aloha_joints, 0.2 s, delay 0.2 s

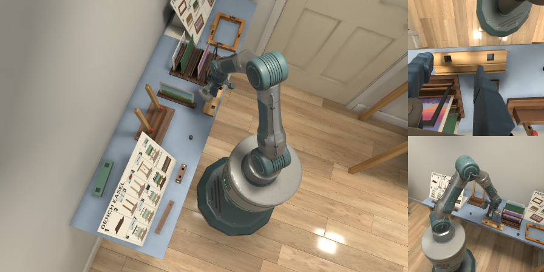R joints 66 26 124 0 30 -24, 209 -397 90, 0 0 -100, 67 75 0, 78. Torso joints 130. Base. Camera 428 329 1525, -10 -33 -94, -99 5 9
[1.146, 0.451, 2.166, -0.003, 0.527, -0.415, 0.87, 0.130, 0.000, 0.000, 0.000]

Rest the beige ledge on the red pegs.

[1.134, 0.457, 2.147, 0.000, 0.537, -0.094, 0.87, 0.130, 0.000, 0.000, 0.000]
